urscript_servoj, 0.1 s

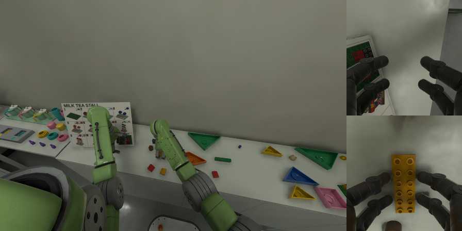R joints -42 18 41 43 134 129 -5, 470 152 16, 0 0 -100, -100 -2 0, 35, tips 18 -25 146, 18 25 146, -18 25 147, -18 -25 147. L joints 31 -27 92 51 69 -158 38, 410 396 115, 1 0 -100, -100 0 -1, 42, tips 19 29 146, 18 -29 146, -18 -29 146, -18 29 147. Torso joints 723. Base. Camera 114 17 714, 71 13 -70, 18 -98 0
servoj([-0.7304, 0.3197, 0.7168, 0.7592, 2.3339, 2.2499, -0.0930]) # right
rq_move(185) # right
set_thumb([0.018, -0.025, 0.146]) # right
set_index([0.018, 0.025, 0.146]) # right
set_middle([-0.018, 0.025, 0.147]) # right
set_ring([-0.018, -0.025, 0.147]) # right
servoj([0.5439, -0.4640, 1.6119, 0.8881, 1.1974, -2.7505, 0.6557]) # left
rq_move(169) # left
set_thumb([0.019, 0.029, 0.146]) # left
set_index([0.018, -0.029, 0.146]) # left
set_middle([-0.018, -0.029, 0.146]) # left
set_ring([-0.018, 0.029, 0.147]) # left
set_torso([0.723])
set_base([0.000, 0.000, 0.0000])

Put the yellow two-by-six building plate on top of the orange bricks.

servoj([-0.7308, 0.3168, 0.7344, 0.7576, 2.3179, 2.2718, -0.1075]) # right
rq_move(198) # right
set_thumb([0.018, -0.021, 0.146]) # right
set_index([0.018, 0.021, 0.146]) # right
set_middle([-0.018, 0.020, 0.147]) # right
set_ring([-0.018, -0.020, 0.147]) # right
servoj([0.5440, -0.4663, 1.6140, 0.8889, 1.1981, -2.7513, 0.6563]) # left
rq_move(170) # left
set_middle([-0.018, -0.030, 0.147]) # left
set_ring([-0.018, 0.029, 0.146]) # left
